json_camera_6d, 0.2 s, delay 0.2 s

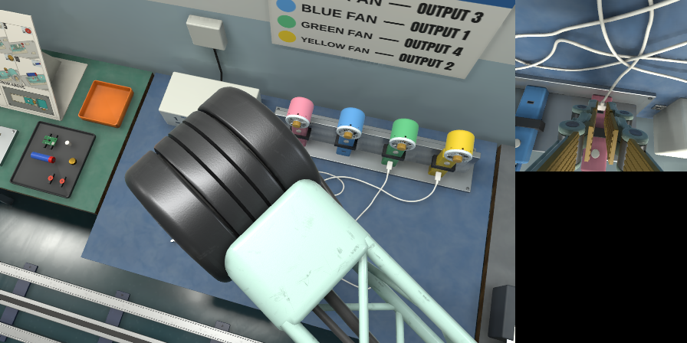R 89 -36 1069, 27 -56 78, -96 -22 17, 11. Base. Camera 1060, -9 -34 -94
{"arm": {"position": [0.089, -0.036, 1.069], "rotation": [-0.078, 0.796, 0.600, -0.960, -0.223, 0.171], "gripper": 0.011}, "base": [0.000, 0.000, 0.000]}

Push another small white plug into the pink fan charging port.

{"arm": {"position": [0.092, -0.050, 1.074], "rotation": [-0.086, 0.799, 0.595, -0.959, -0.228, 0.169], "gripper": 0.007}, "base": [0.000, 0.000, 0.000]}
